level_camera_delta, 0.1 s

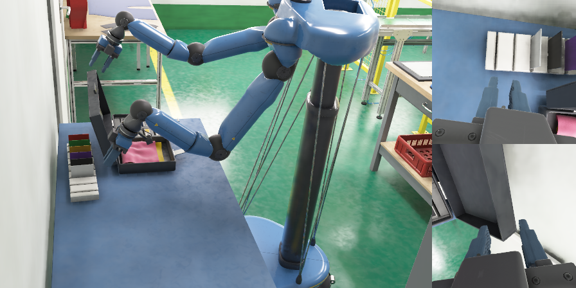R -426 813 1990, -49 87 -11, -84 -50 -19, 44. L -299 966 1511, -49 87 -8, -17 0 99, 20. Base. Camera 1102, 4 50 87, 100 -8 0

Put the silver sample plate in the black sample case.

R495507499 L499501500500500500500 B500500500
